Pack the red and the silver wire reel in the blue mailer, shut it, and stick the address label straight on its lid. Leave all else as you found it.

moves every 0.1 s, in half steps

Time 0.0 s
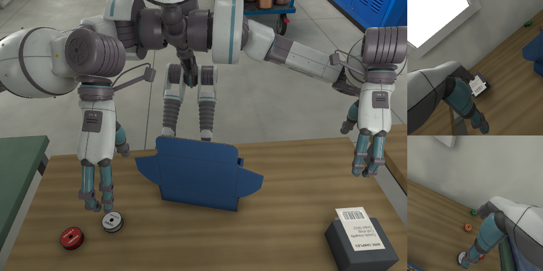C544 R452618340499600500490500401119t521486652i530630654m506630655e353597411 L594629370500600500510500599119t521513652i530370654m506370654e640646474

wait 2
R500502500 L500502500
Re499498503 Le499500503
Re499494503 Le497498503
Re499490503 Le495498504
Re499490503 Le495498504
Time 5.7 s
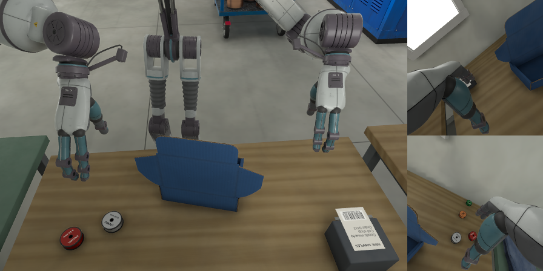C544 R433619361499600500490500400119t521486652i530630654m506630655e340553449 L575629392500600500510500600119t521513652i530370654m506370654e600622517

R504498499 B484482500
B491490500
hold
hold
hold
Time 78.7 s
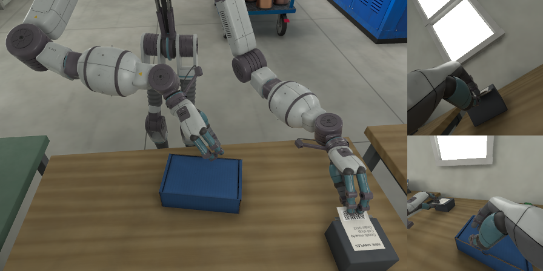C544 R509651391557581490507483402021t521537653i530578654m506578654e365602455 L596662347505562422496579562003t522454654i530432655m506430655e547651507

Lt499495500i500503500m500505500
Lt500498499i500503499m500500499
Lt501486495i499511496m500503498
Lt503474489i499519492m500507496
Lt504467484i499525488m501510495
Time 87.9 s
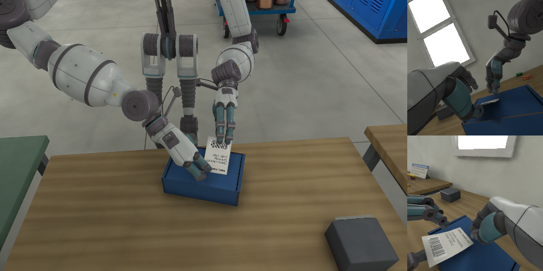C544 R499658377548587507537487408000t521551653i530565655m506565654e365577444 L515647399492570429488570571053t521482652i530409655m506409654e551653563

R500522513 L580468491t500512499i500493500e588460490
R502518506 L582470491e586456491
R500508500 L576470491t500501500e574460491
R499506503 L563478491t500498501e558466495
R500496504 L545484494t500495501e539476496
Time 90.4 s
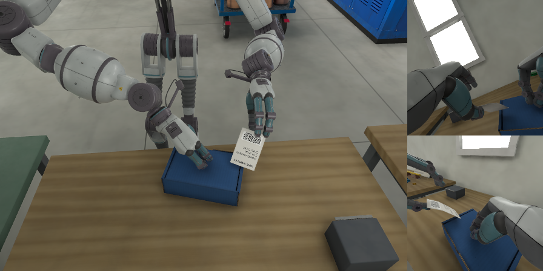C544 R499659389548587507537487408000t521550653i530566655m506567654e359583448 L539638396492571430488570571061t521483653i530402655m506401654e575640560

R463438516t500477501i500520501m500516500e454452502
R445436525t500481500i499518499m500517500
R430434531
R423434533
R425440533e425442528
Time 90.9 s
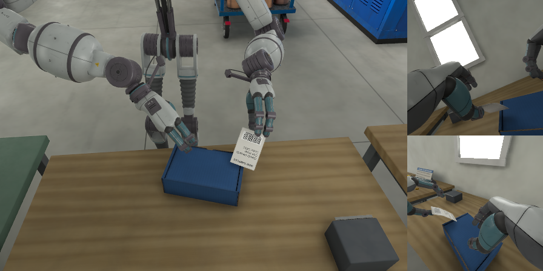C544 R485642395548587507536487408039t521528653i529588654m506588654e343571452 L539638396492570429489570571061t521483653i530402655m506401654e575640560

R436450528e437444526
R456464521e456458521
R473478512e475474514
R487490505501498502500e489484504
hold
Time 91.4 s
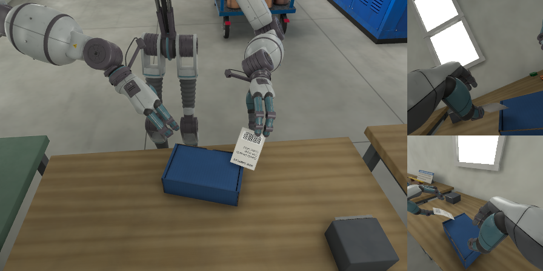C544 R474633399548587507537487408040t521528653i529588654m506588654e332563457 L539638396492570429489570571061t521483653i530402655m506401654e575640560

hold
hold
hold
hold
hold
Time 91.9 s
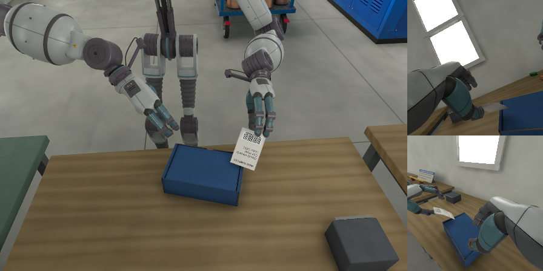C544 R474633400548587507537487408040t521528653i529588654m506588654e332562457 L539638396492570429489570571061t521483653i530402655m506401654e575640560

R500500500
hold
Rt500501500m500499500 Li500501500m500501500
R501502497t500505500i500496500m500495500 L494500500502498499500i500505500m500505500
R502506495 L487500499503498497500i500508500m500508500
R503512490500498500500i500496500m500495500 L473498497502496495500i500510500m500510500
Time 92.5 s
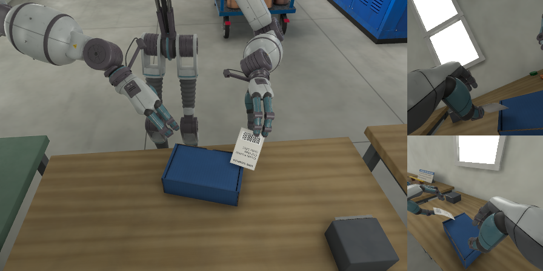C544 R474633399548587507537487408033t521531653i529585654m506584654e333563457 L537638396494571430489569571057t521483653i530407655m506406654e574641560

R503518484t500503500i500496500m500495500 L460498496503492490500i500511500m500511500
R503522480501498502500t500503500i500496500m500495500 L447496496504490488500i500511500m500511500
R502524478501496502500t500503500i500496500m500495500 L440496495506488487500t500497500i500501500m500499500
R503524475500496500500t500503500i500496500m500495500 L440496493506490487500t501486499i500503499m500499499
R506524476500496500500t500503500i500496500m500495500 L441496492507492489500t502474496i500509496m500502498
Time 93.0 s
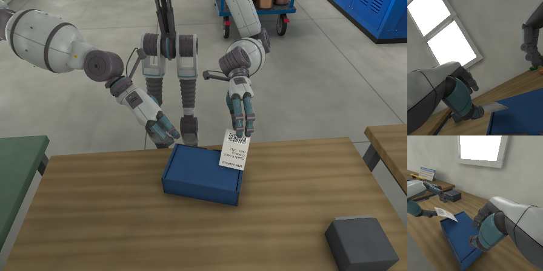C544 R475639394547588509540488409023t521535653i529579654m506577654e336562454 L525637395507574433489567573043t522479653i530417654m506414654e559651553

R506526476501496502500t500504500i500496500m500495500 L447500490507494491500t503467492i500518494m500509497
R507524474t500504500i500496500m500495500e524490485 L452500486506496493500e462518461
R506524476500496500500t500504500i500496500m500495500e524492485 L453502483506498498500t501480494i499515496m500512498e470514460
R506526476500496500500t500504500i500496500m500495500e522494485 L452504482506500500500i499511498m500510499
R506526476501496502500t500504500i500495500m500495500 L452504482508500499500t500490497i499512497m500509499
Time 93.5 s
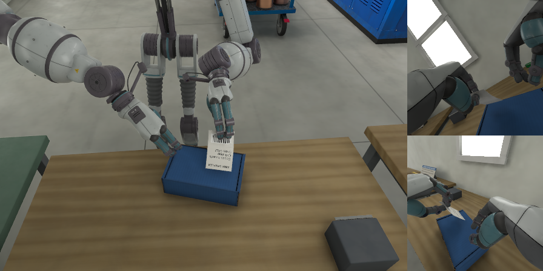C544 R477646388546588512544489411010t522541653i529573654m506569655e342561450 L512638392513577438490563577000t524449647i529434650m506429651e548656543

R506522476t500504500i500495500m500495500 L454502481507500497500t500491498i500512497m500506500
R505520479499498503500t500504500i501495500 L459502483t500495499i500509498m500503500
R504522483500496500500t500504500i501495500 L465504487504502500500t500501501i501505499m500501501
R503514486t500504500i500496500 L475500490504500500500t499506503i501501501m500498502
R501508491t500504500i500497500 L483502494t499508503i500499501m500497502
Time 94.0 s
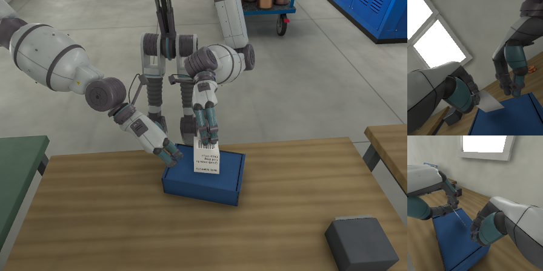C544 R478651383545588513546489412000t522547653i530566655m506564655e348558446 L502638388513580442490560580000t523452650i530436652m506431653e541658534

R501506497t500504500 L490502497t499508502i500497501m500499501
Rt500501499i500498499 Lt499504502i500490502m500495501
Rt501511496i499491497m500496498 Lt499506502i500488501m500493500
Rt502523491i499484493m500492496 Lt499505502i500490501m500493500
Rt503525490i499483493m500492496 Lt499505501
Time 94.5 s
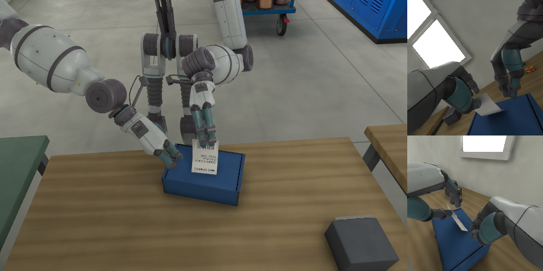C544 R478651382545588513546489412000t521551652i530564654m506561653e349559446 L501638388514580442490559580018t521462653i530424654m506424654e539658534

Rt502516494i499488495m500497498
Rt501507497i499493497m501500500 Lt500502500
Rt500500499i500498499m500502501
Rt500498500i501499500m500502501 Lt501500500
L500500500503502501500t500499500
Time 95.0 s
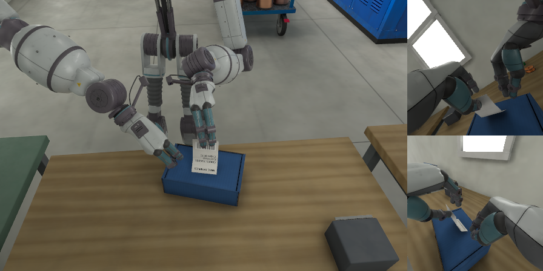C544 R478651382545588513546489412000t521550652i531564655m506562653e349559446 L501638388514580442490559580022t521465654i530422654m506422654e539658534

Ri500499500 L501500497508504504500
L502500495514506508500t500498499
Rt501510497i499493497m500498499 L504502494519508510500
Rt503523491i499485493m501494497 L504502494524510512500
Rt504530486i498480490m501491495 L504502494524512512500t500499500
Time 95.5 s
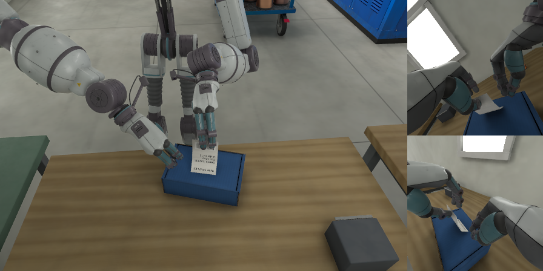C544 R478651382545588513546489412000t520551652i531563654m506562653e349559446 L501639387505588453492548588020t521463653i530422654m506422654e545656527

Rt503521491i498486494m500494497 L504500494524512512500
Rt502513494i498492496m500497498 L502502495519508510500
Rt501505497i500496498m500500499 L500500496514506508500
Rt501498500i500501500m500502501 L500502500508504504500t500501500i500502500m500502500
Rt500496501i500502501m499502502 Li500504500m500504500
